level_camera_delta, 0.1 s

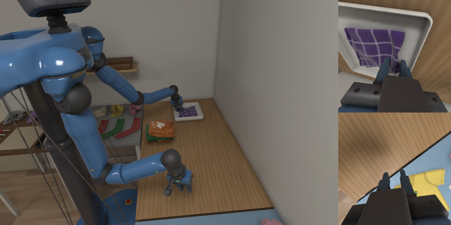R 39 744 563, 25 96 15, 92 -18 -35, 28. L 46 843 1409, 20 94 28, -98 20 3, 28. Camera 895, -2 53 85, 100 5 0

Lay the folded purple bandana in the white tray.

R500500500 L500482499499500499506
